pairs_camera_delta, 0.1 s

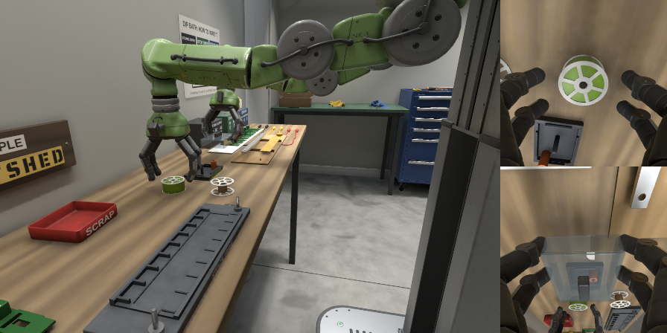R -91 -96 926, -8 100 -3, 96 7 -25, 67, tips 18 -42 146, 18 41 146, -18 41 146, -18 -42 146. L -186 17 690, 1 95 31, -99 -2 11, 76, tips 18 45 147, 18 -47 146, -18 -46 146, -18 46 146. Base. Camera 267, -1 -95 -31

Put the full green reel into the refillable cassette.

R: position x=+0 y=+0 z=+0 grip=-15 thumb thumb_x=+0 thumb_y=+39 thumb_z=-12 index index_x=+0 index_y=-56 index_z=-24 middle middle_x=+0 middle_y=-56 middle_z=-24 ring ring_x=+0 ring_y=+58 ring_z=-26 | L: position x=+0 y=+12 z=+4 rotation rx=-0.5 ry=-0.1 rz=+0.3 grip=-20 thumb thumb_x=+0 thumb_y=-9 thumb_z=+0 index index_x=+0 index_y=+12 index_z=+0 middle middle_x=+0 middle_y=+12 middle_z=+0 ring ring_x=+0 ring_y=-13 ring_z=+0 | base forward=+0 left=+0 turn_left=+0.0
